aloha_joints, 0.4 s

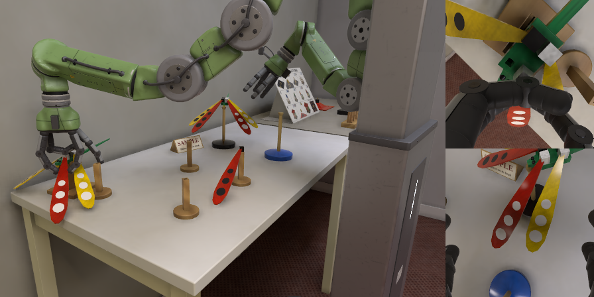R joints 20 -25 20 136 163 129 -163, 403 -189 1019, 53 32 -79, 38 -92 -11, 126, tips 18 -74 147, 18 74 147, -18 74 147, -18 -74 147. L joints 32 21 19 63 135 126 160, 507 469 885, 2 1 -100, -54 -84 -2, 45, tips 18 85 142, 18 23 98, -18 -15 147, -18 18 148. Torso joints 782. Base. Camera -294 793 1162, 63 -72 -29, -75 -66 1
[0.566, 0.364, 0.331, 1.093, 2.362, 2.203, 2.794, 0.36, 0.018, 0.085, 0.142, 0.018, 0.023, 0.098, -0.018, -0.015, 0.147, -0.018, 0.018, 0.148, 0.355, -0.441, 0.356, 2.366, 2.844, 2.256, -2.850, 1.00, 0.018, -0.074, 0.147, 0.018, 0.074, 0.147, -0.018, 0.074, 0.147, -0.018, -0.074, 0.147, 0.782, 0.000, 0.000, 0.000]

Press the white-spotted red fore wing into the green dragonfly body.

[0.577, 0.349, 0.327, 1.110, 2.394, 2.191, 2.797, 0.39, 0.018, 0.085, 0.142, 0.018, 0.018, 0.107, -0.018, -0.013, 0.147, -0.018, 0.006, 0.144, 0.349, -0.438, 0.359, 2.365, 2.839, 2.260, -2.847, 1.00, 0.018, -0.074, 0.147, 0.018, 0.074, 0.147, -0.018, 0.074, 0.147, -0.018, -0.074, 0.147, 0.781, 0.000, 0.000, -0.001]
